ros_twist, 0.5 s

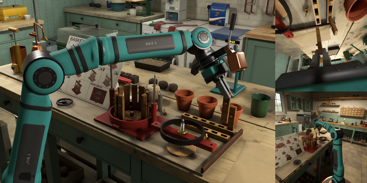R 808 -229 208, 26 -54 -80, 90 43 -1, 11. Camera 15 -969 660, 45 80 -39, 87 -49 0

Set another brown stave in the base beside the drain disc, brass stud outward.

twist: {linear: {x: -0.227, y: 0.054, z: 0.055}, angular: {x: 0.00, y: 0.01, z: 0.62}}
gripper: {position: 0.000}
